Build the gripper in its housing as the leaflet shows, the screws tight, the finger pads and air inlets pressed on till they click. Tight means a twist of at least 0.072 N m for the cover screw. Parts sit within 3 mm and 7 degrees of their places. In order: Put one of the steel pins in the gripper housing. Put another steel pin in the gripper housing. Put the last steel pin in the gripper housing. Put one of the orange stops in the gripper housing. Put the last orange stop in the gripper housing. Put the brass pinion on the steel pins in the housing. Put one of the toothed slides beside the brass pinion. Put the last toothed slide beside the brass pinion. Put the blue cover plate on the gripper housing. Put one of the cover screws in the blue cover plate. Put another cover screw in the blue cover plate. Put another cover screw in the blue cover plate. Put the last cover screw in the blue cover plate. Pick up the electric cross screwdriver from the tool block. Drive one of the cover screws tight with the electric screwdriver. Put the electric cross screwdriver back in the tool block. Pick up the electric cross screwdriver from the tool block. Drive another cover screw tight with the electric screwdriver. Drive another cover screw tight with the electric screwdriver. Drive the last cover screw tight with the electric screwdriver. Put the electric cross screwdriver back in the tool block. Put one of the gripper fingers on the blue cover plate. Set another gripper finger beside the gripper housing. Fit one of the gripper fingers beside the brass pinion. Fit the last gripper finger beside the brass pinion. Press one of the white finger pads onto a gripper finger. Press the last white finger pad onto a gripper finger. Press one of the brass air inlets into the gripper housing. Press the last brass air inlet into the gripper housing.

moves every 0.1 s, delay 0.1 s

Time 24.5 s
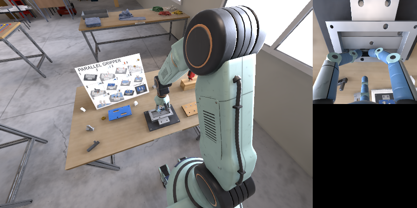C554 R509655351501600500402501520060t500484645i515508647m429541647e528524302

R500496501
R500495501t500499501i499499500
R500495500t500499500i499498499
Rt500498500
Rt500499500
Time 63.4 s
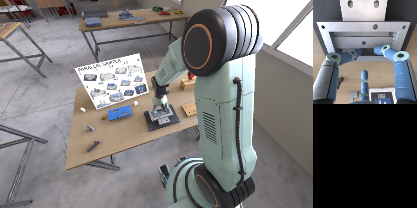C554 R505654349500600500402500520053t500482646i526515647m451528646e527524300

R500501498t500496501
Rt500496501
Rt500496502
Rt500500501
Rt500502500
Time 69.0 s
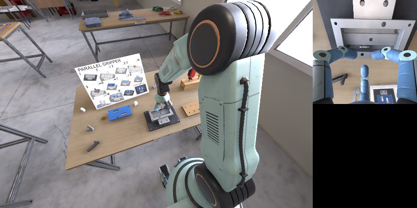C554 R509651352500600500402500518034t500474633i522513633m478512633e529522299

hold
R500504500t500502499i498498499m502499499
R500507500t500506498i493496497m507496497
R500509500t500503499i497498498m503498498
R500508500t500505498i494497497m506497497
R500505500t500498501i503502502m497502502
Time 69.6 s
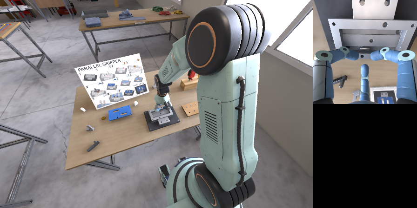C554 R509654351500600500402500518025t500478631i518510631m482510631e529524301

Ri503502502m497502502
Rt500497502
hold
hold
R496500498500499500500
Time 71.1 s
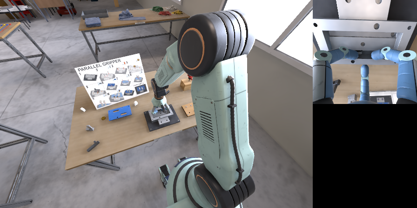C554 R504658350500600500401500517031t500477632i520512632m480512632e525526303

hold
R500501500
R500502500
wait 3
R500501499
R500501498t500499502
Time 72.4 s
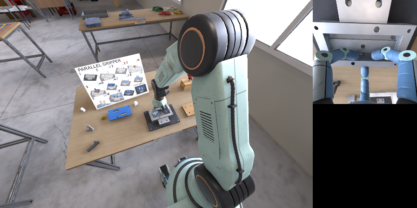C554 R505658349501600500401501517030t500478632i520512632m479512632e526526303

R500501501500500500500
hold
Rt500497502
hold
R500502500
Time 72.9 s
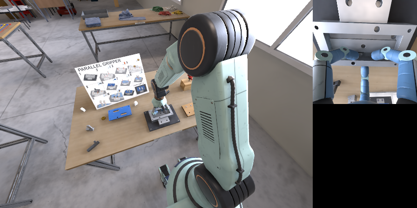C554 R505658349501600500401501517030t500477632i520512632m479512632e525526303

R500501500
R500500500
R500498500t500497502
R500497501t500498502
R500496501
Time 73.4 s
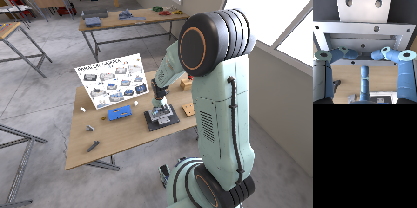C554 R504658349501600500401501517032t500475634i520512632m479512632e526525302

R501494502t500502499
R503494503t500502498
R506497504
R508499503
R509499503
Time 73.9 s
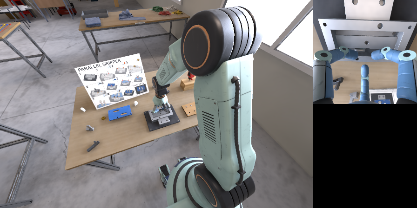C554 R507655351500600500401500517031t500476633i520512632m479512632e527524301

R507500503
R503500501
hold
hold
hold
R499502500
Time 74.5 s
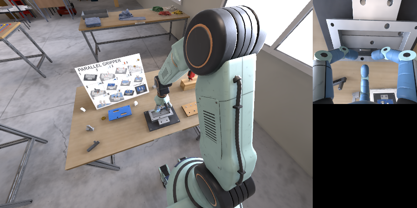C554 R509655351501600500401500517031t500476633i520512632m479512632e528524302

R499504500
R499505500
R500504500
R500504500
R500504500
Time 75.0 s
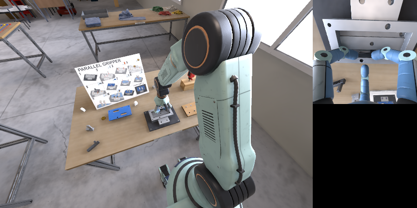C554 R508657351501600500401501517031t500476633i520512632m479512632e528525303

R500504499
R500504499
R500504500
R500503501
hold
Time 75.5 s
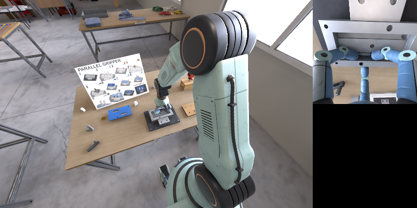C554 R508659351501600500401501517031t500477632i520512632m479512632e527526304

R500501500i500500501
hold
Rt500500501
Rt500503501i497498501m503498500
Rt500502500i498499500m503498499
R500502500t500504498i495497497m506497497
Rt500504498i495497497m505497497
hold
Ri496496498m503498499
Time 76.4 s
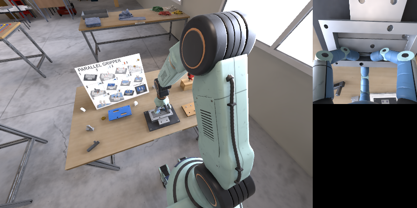C554 R508659351501600500401501517025t500479632i517512632m483510631e527526304

Rt500503499
hold
hold
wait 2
Ri497495498
hold
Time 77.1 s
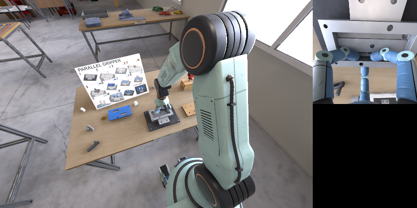C554 R508660351501600500401501517024t500479632i517511632m484509631e527526304

hold
R500500500
R500499500
R500497500
R500496500
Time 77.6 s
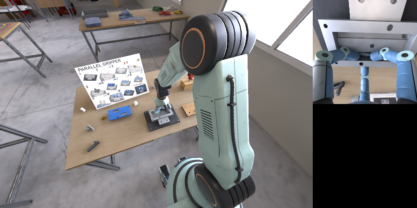C554 R508659351501600500401501517024t500479632i518511632m484509631e527526304

R500496500
R500497500
hold
Rt500503498i498496498m500500499
hold
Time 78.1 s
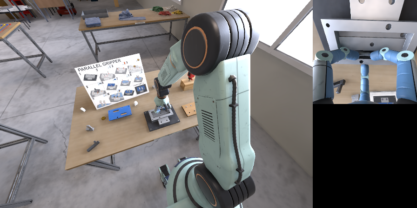C554 R508658351500600500401500517024t500479632i518511632m484509631e527526303

hold
R500497500m501500500
R500495500
R500494500t500502499i498497499
R500493500
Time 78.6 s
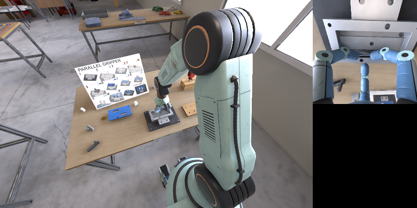C554 R508656351501600500401501517024t500479632i518511632m484509631e528525302

R502493500m499500500
R504495500
R509497500
R513499501
R515500501
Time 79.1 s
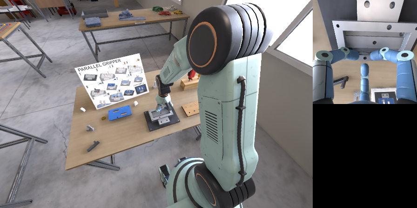C554 R512654351500600500401500517025t500479632i518511633m483509631e530523301

R516500501
R516499501
R515499501
R515500501
R514501501
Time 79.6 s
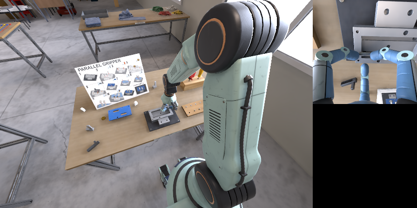C554 R520654352500600500401500517025t500479632i518511633m483509631e533522300

R510502501
R506503501
hold
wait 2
R500501500
R500503500
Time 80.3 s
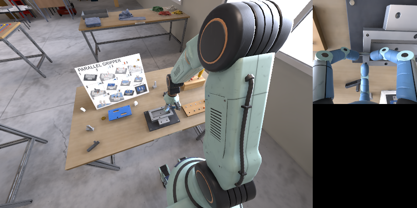C554 R524654352500600500401500517025t500479632i518511633m483509631e535522301

R500503500
R500502500
hold
R500501500
hold
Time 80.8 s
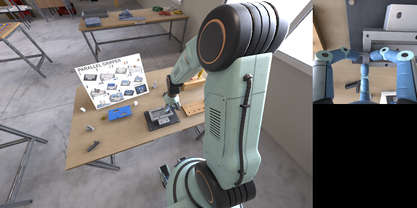C554 R524656352500600500401501517025t500479632i518511633m483509631e534523302

hold
hold
R500501500
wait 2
Rt500501499i499498498
Rt500501500i500499500
Rt500499500i501501500m499501500
Rt500498500i502501500m498501500
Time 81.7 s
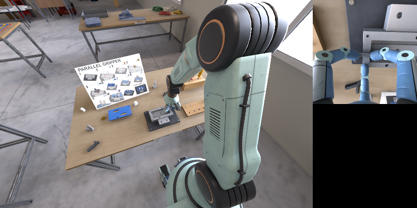C554 R524656352501600500401501517025t500478632i518511632m483509631e534523302

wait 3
Rm499501501
hold
R500498500m498501501
R500495500
R500492500
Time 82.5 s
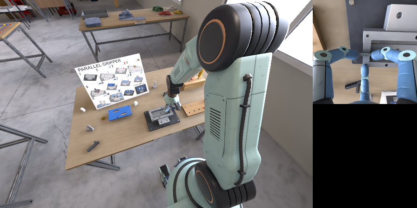C554 R524655352500600500401500517030t500476632i520512632m480511632e534523302

R500489500
R500489500
R500491500
R500494500
hold
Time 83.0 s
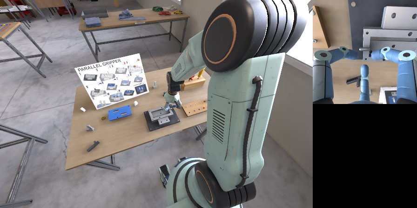C554 R524650352501600500401500517031t500476632i520512632m480511632e535520298

hold
hold
R500494499499502500500t500505500i496498500m504498500
R502488498498505500500
R505487496496511501500t500505500
R506489495493516501500t500499500i500499500m500500501
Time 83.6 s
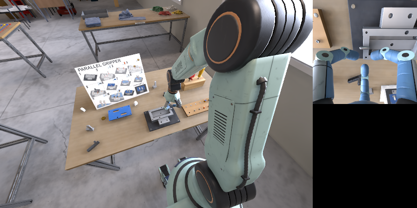C554 R524646351500600498403501523024t500481632i517510632m483510632e537519296

R507493493491519501500t500505497i492495495m508496495
R507496492490522501500t500502500i498499500m502499500
R506498492489522501500t500506496i491495494m509495494
R506500492489522501500t500498502i502501502m498501502
R505501493489522500500t500504498i493496497m507496497
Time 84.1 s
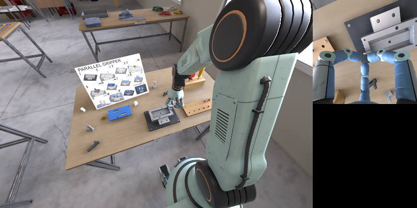C554 R528643347494598481419506558011t500485630i511506629m489507629e539520299

R504501493489521500500t500498503i504503504m496502504
R502501494490520501500
R502501494490520501500i505503503
R502501495489520500500
R502501496489519500500
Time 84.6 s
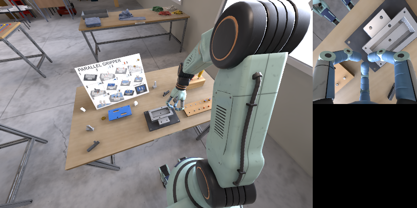C554 R529644343483593467448520583016t500483633i514508632m486508632e542523304

R500501497489519501500
R500501497489519501500
R500501497489518501500
R500501498489518501500
R499500499489518501500
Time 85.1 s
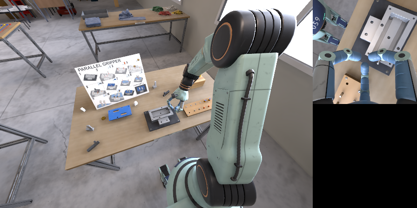C554 R529644341469585458476536590017t500483633i514508632m485508633e545527308

R499500500489517501500
R499501501489517501500
R500501501488517501500
R500500502488517502500
R500501503488516502500
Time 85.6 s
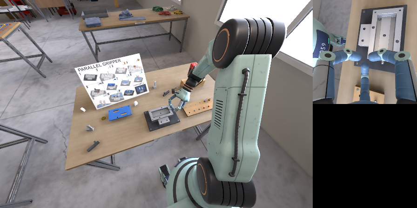C554 R528644341451573453507557582017t500483633i514508632m485508633e551532315

R500501504487516502500
R500501505487517502500
R500501506487517502500
R501501507486517503500
R502502508485517504500
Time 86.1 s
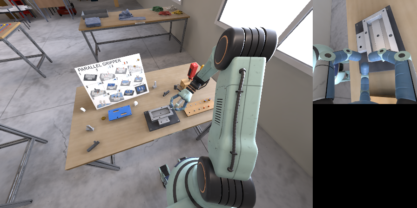C554 R527644343433560455528576559017t500483633i514508632m485508633e556539320

R504503509485517504500
R504505510485516504500
R505507511485516505500
R506512510485515505500
R506516510487513505500
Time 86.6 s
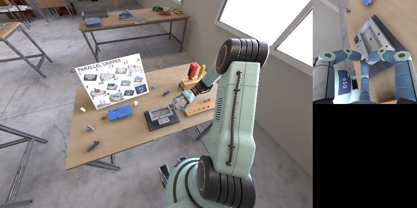C554 R529645349418543463534590528017t500483633i514508632m485508633e563547326

R504518506492509504500
R502517502
R500510501499501500500
hold
hold
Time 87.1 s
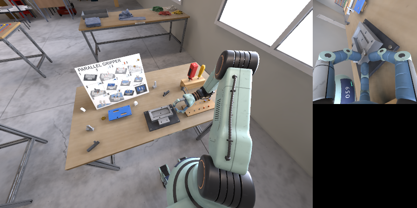C554 R530653352411534469532594511017t500483633i514508632m485508633e568557331

hold
R497501497501500500500
R494502495
R492503495
R492504497
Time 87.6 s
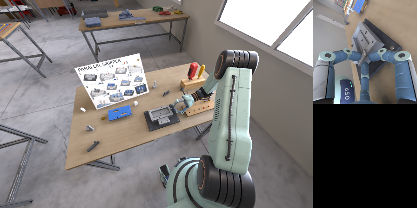C554 R528654350411534469532594511017t500483633i514508632m485508633e567557331

R493503497
R494502498
hold
hold
hold
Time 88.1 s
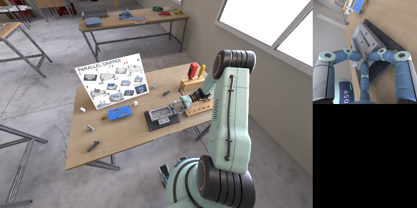C554 R526655349411534469532594511017t500483633i514508632m485508633e566557331

Rt500506500i496498500m504497500
hold
Ri496497500m505497500
Rt500505500i496497500m505498500
Rt500505500i496497500m505498500
Rt500505500i496498500m505498500
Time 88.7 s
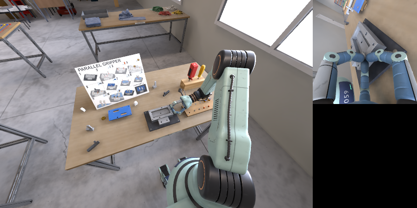C554 R526655349411534469532594511005t500490633i510505633m491505633e566557331

Rt500501499i499500499m501499499
Rt500503497i497498497m503498497
Rt500503496m503498496
Rt500504497i496498497m504498497
hold
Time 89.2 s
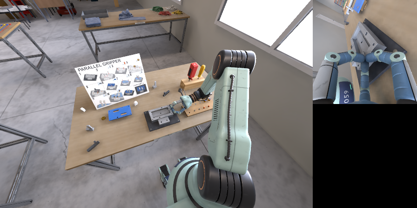C554 R526655349411534469532594511002t500491633i509505633m492504633e566557331

hold
R500498500
R500494500
R500492500
R500491500
R500492500
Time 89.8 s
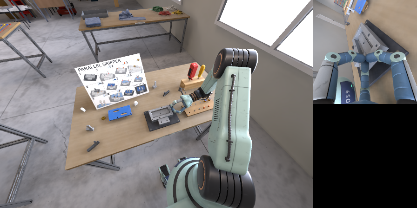C554 R526652349411534469532594511002t500492632i509505633m492505633e565555330

R500493500
hold
hold
hold
R500496498500500498500
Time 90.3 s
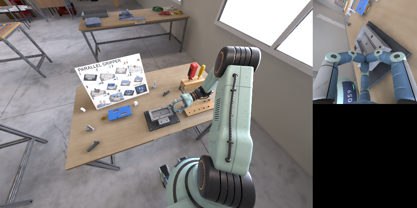C554 R526650349411534469532594511002t500492632i509505633m492505633e565553329

R501493496499499495500
R504494492499498491500
R506496489498497487500
R508498488498497485500
R509501488499496484500t500503499i496497497
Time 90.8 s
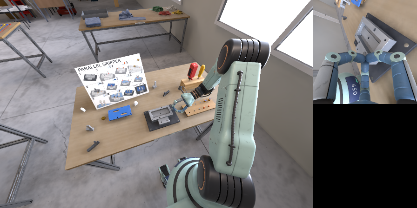C554 R528648345420549465549587510002t500492632i509505633m492505633e562543323

R511503489500496483500
R513503490501497482500
R515503491501497482500
R515503492502497483500
R516502494503498483500
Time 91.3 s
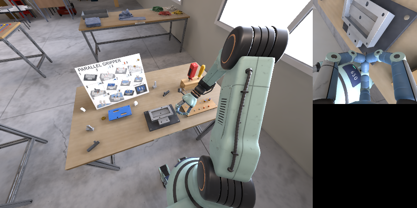C554 R535650339440570462571569514002t500492633i509505633m492505633e558535317

R516501495504498483500
R517501497506498484500
R518501499507498484500
R518500501507498484500
R517498503508499485500
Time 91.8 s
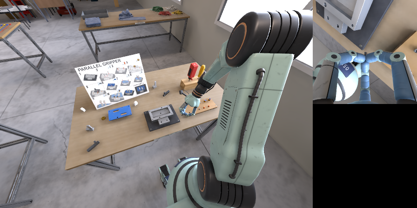C554 R546652338466589469588542522002t500492633i509505633m492505633e554527308

R517498505510499486500
R517497507511499486500
R515497509511499487500
R513497510512498488500
R511499510512498490500
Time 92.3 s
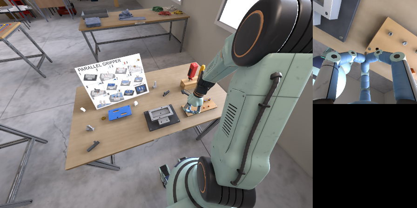C554 R556650343492599489595510530002t500492633i509505633m492505633e550519298

R508502509510499492500
R505507506506499495500
R502510502503499498500
R500508500
hold
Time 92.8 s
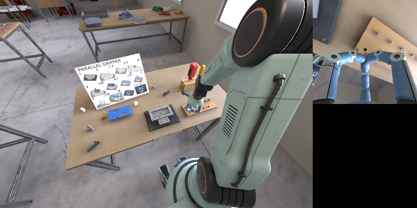C554 R559654345500600500595500532002t500492633i509505633m492505633e549519298

R500500500
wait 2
R500503500500501500500
R500506500
R500507500
R500506500
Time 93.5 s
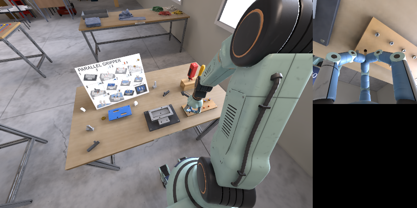C554 R559655346500600500595500531002t500492633i509505633m492505633e549520299

R500505500
R500504500
R500504500
R500504500
hold
